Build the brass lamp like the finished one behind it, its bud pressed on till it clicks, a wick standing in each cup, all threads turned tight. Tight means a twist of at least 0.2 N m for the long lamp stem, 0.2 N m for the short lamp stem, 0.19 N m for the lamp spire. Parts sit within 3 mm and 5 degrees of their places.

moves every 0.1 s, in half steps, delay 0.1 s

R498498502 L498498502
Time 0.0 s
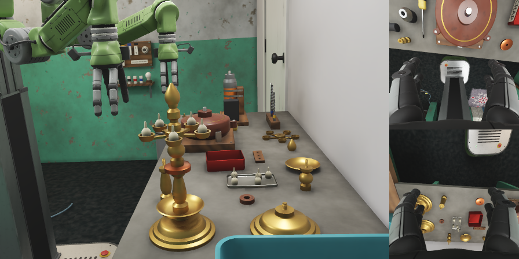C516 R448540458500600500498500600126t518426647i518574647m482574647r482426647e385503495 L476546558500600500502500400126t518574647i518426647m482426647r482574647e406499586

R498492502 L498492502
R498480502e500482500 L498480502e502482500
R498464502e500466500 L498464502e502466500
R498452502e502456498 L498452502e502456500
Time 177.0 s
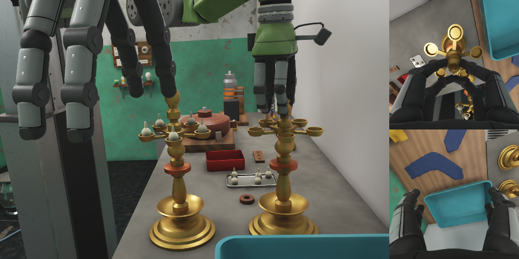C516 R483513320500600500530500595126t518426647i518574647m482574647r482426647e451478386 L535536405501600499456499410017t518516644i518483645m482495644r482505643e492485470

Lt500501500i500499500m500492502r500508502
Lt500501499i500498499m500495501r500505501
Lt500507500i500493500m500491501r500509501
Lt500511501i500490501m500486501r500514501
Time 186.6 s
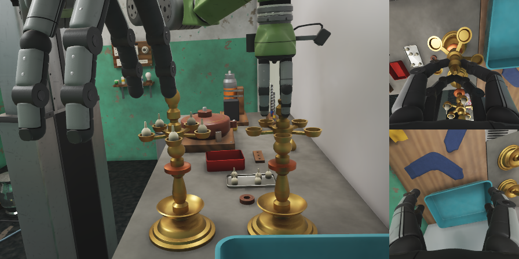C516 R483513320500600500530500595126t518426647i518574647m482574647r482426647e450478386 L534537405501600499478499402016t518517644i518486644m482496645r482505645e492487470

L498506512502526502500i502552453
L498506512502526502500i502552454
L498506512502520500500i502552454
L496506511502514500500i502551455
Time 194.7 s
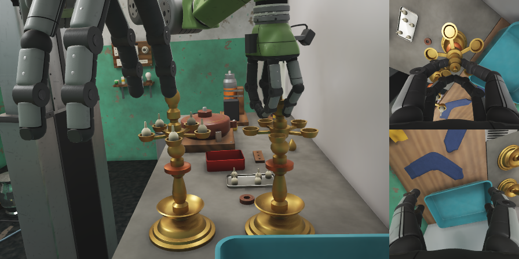C516 R483513320500600500530500595126t518426647i518574647m482574647r482426647e451478386 L532536402500600500541499409017t519518645i518485645m482496645r482504645e492490467

L497498504500500500500
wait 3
Lt499471485i500539476m500537472r500463472
Lt500495498i500508498m500508497r500492497
Lt500501500i500500501m500499500r500501500
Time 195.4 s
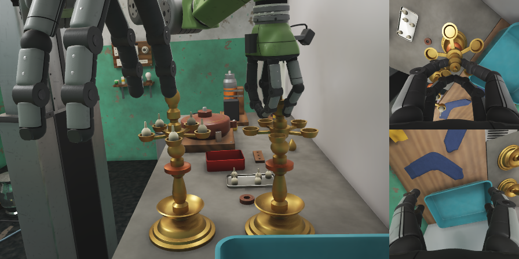C516 R483513320500600500530500595126t518426647i518574647m482574647r482426647e451478386 L532536402501600500541500409017t519518645i518485645m482495645r482504645e492490467

Lt500501500i500499500m500498500r500502500
Lt500501499i500499499m500497499r500503499
L500500502t500501499i500498499
Lt499507500i500492500m500490500r500510500
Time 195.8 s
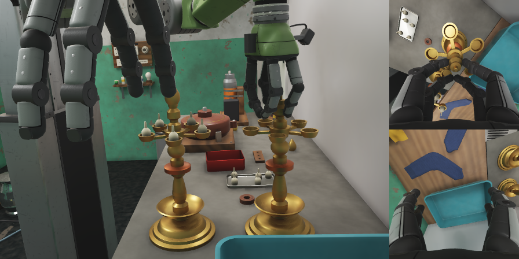C516 R483513320500600500530500595126t518426647i518574647m482574647r482426647e451478386 L532536402501600500541500409023t519521645i518483645m482492645r482508645e492490467

Lt499509501i500490501m500484501r500516501
Lt499507501i500493501m500485501r500515501
Lt500501501i500498501m500490501r500510501
Lt500498501r500505501
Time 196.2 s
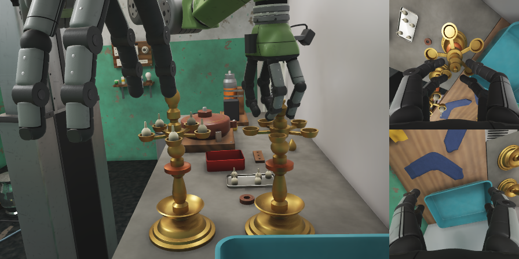C516 R483513320500600500530500595126t518426647i518574647m482574647r482426647e451478386 L532536402500600500541500409039t518529646i518474646m482478646r482522646e492490467

Lt500496501
L497490504
L497466504500502502500
L498444510t500502500i500497500m500497500r500503500
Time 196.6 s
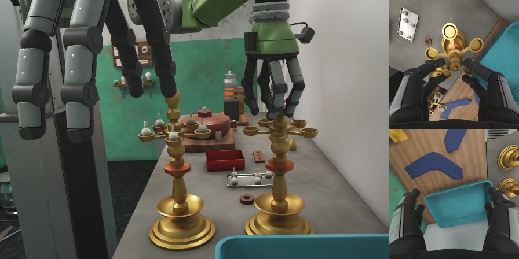C516 R483513320500600500530500595126t518426647i518574647m482574647r482426647e451478386 L532535402500600500540500409034t518525647i518475646m482475646r482525647e492489467

L505432526
L513438547500498500500m500497500
L524458572
L530482594502498500500
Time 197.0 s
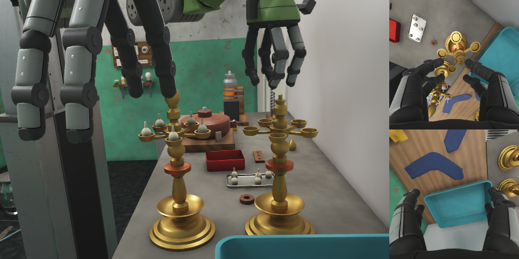C516 R483513320500600500530500595126t518426647i518574647m482574647r482426647e451478386 L534522409500600499540499409039t518528647i518472646m482473646r482527647e493483470

L534500603502496500500
L534514605
L534522605502498500500
L532528602502496500500
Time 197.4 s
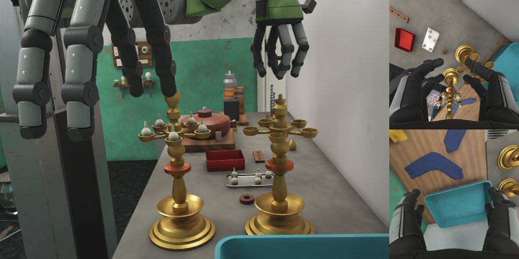C516 R483513321500600500530500595126t518426647i518574647m482574647r482426647e451478386 L542523430500600499542499409040t518528647i518472646m482472646r482528647e492484483

L528532602502496500500
L527536601502496500500e484514550
L525540601502496500500e483516545
L521544600502496500500
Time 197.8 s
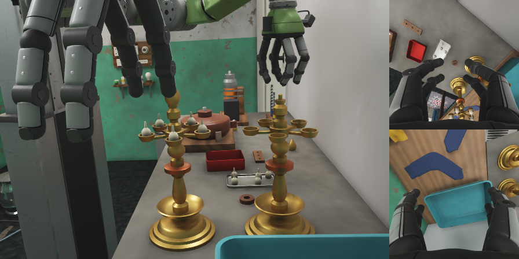C516 R483513320500600500530500595126t518426647i518574647m482574647r482426647e451478385 L549530452499600499545500411040t518528647i518472646m482472646r482528647e489488494

L519548598502496500500
L522550594500496498500
L522554592500496498500
L523554590502496500500
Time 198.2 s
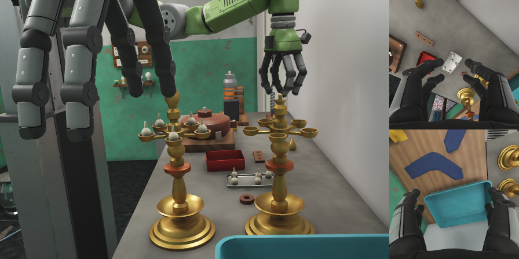C516 R483513321500600500530500595126t518426647i518574647m482574647r482426647e451478385 L554541473500600499548500412040t518528647i518472646m482472646r482528647e485493503

L525556589502496500500
L525560587500496498500
L525560587500496498500
L528560585
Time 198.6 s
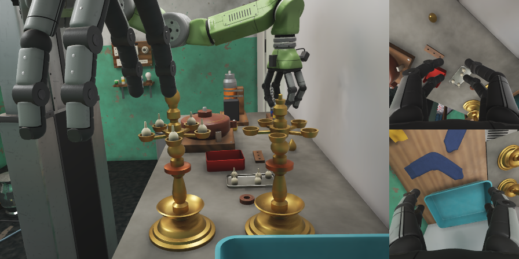C516 R483513320500600500530500595126t518426647i518574647m482574647r482426647e451478385 L560554492499600499550500414040t518528647i518472646m482472646r482528647e485499508

L528564583500498498500
L527566579500496498500
L524568572
L520566561502498498500
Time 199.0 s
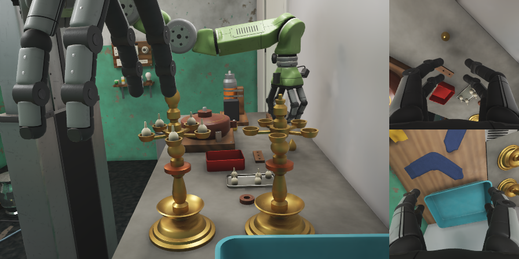C516 R483513321500600500530500595126t518426647i518574647m482574647r482426647e451478385 L566568509499600499552500415040t518528647i518472646m482472646r482528647e489503512

L515560548502498498500
L510552533
L505540517
L503528507
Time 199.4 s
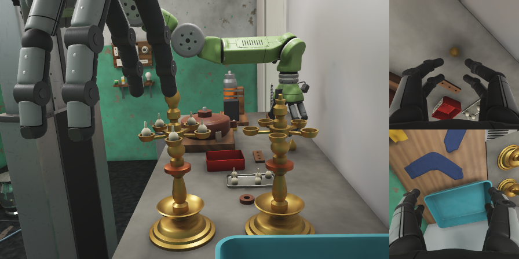C516 R483513321500600500530500595126t518426647i518574647m482574647r482426647e451478385 L569581519499600500553500415040t518528647i518472646m482472646r482528647e493506515

L500516502
L498508502
hold
hold
